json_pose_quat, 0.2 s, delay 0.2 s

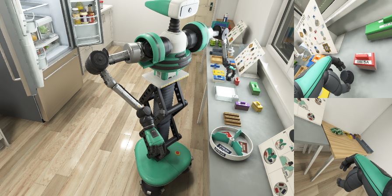R 349 -405 136, 18 -3 -98, 97 -17 18, 29, tips 15 25 124, 23 69 125, 7 69 126, -10 40 66, -22 39 60. L 54 804 33, 0 1 -100, -23 -97 -1, 48, tips 15 -15 125, 24 -78 125, 6 -78 125, -10 -40 66, -21 -39 60. Base. Camera 803 -894 943, -62 54 -58, 65 76 2
{"right": {"position": [0.349, -0.405, 0.136], "rotation": [0.068, 0.763, 0.640, 0.058], "gripper": 0.029, "thumb": [0.015, 0.025, 0.124], "index": [0.023, 0.069, 0.125], "middle": [0.007, 0.069, 0.126], "ring": [-0.010, 0.040, 0.066], "little": [-0.022, 0.039, 0.060]}, "left": {"position": [0.054, 0.804, 0.033], "rotation": [0.004, -0.993, 0.118, 0.000], "gripper": 0.048, "thumb": [0.015, -0.015, 0.125], "index": [0.024, -0.078, 0.125], "middle": [0.006, -0.078, 0.125], "ring": [-0.010, -0.040, 0.066], "little": [-0.021, -0.039, 0.060]}, "base": [0.000, 0.000, 0.000]}

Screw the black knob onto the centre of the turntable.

{"left": {"position": [0.053, 0.804, 0.033], "gripper": 0.031, "thumb": [0.015, -0.025, 0.125], "index": [0.024, -0.070, 0.125], "middle": [0.006, -0.070, 0.125]}}
